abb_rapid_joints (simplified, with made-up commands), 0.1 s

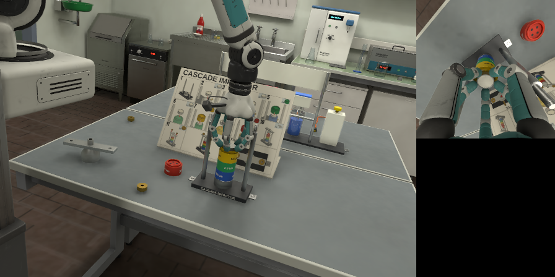R joints 36 42 105 0 33 -42, 482 -303 147, 0 0 -100, 99 12 0, 34, tips 0 -25 146, 24 -8 146, 15 20 146, -15 20 146, -24 -8 146. Torso joints 812. Base. Camera -356 -601 522, 85 37 -38, 45 -88 14
MoveAbsJ [35.7,41.8,104.9,-0.1,33.2,-42.3], v10, fine, tool0;
g_MoveTo 34.5;
Set_thumb [0.0,-25.4,146.1];
Set_index [24.0,-7.8,146.4];
Set_middle [15.2,20.0,146.1];
Set_ring [-15.1,20.2,146.2];
Set_little [-24.1,-7.8,146.2];
Set_torso [812.1];
Set_base [0.0,0.0,0.0];

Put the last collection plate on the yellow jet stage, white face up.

MoveAbsJ [35.7,41.4,105.1,-0.1,33.5,-42.2], v20, fine, tool0;
g_MoveTo 42.7;
Set_thumb [0.0,-28.4,146.1];
Set_index [27.0,-8.8,146.4];
Set_middle [17.2,23.0,146.1];
Set_ring [-17.1,23.2,146.2];
Set_little [-27.1,-8.8,146.2];
